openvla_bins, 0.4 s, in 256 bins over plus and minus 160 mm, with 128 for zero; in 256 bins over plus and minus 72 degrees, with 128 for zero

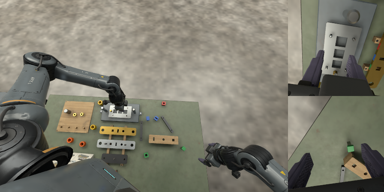R 355 324 655, 0 36 93, -69 67 -26, 94. L -153 79 835, 0 36 93, -8 93 -36, 46. Base. Camera 940, 0 -36 -93

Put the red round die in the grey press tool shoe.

128 128 128 128 128 128 255 202 118 116 128 130 130 125 128 128 128
